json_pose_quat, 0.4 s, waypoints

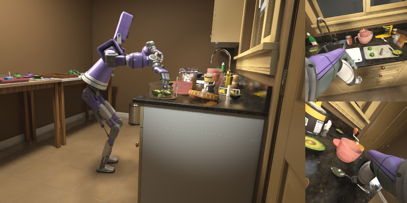R 513 -610 952, 11 -25 -96, 49 -83 27, 17, tips 15 32 123, 21 64 125, 4 64 125, -13 64 122. L 490 109 1112, -5 -42 -91, -99 12 -1, 15, tips 15 -26 124, 15 -68 125, 6 -43 74, -10 -40 66. Base. Camera 417 -1944 1099, 1 98 -19, 100 -1 4
{"right": {"position": [0.513, -0.610, 0.952], "rotation": [0.136, 0.955, 0.261, 0.022], "gripper": 0.017, "thumb": [0.015, 0.032, 0.123], "index": [0.021, 0.064, 0.125], "middle": [0.004, 0.064, 0.125], "ring": [-0.013, 0.064, 0.122]}, "left": {"position": [0.490, 0.109, 1.112], "rotation": [0.160, 0.646, -0.732, 0.145], "gripper": 0.015, "thumb": [0.015, -0.026, 0.124], "index": [0.015, -0.068, 0.125], "middle": [0.006, -0.043, 0.074], "ring": [-0.010, -0.040, 0.066]}, "base": [0.000, 0.000, 0.000]}

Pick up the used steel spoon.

{"right": {"position": [0.504, -0.615, 0.954], "rotation": [0.146, 0.950, 0.251, 0.117], "gripper": 0.008, "thumb": [0.016, 0.035, 0.123], "index": [0.021, 0.061, 0.124], "middle": [0.004, 0.063, 0.125]}, "left": {"position": [0.489, 0.109, 1.111], "middle": [0.006, -0.043, 0.075]}}
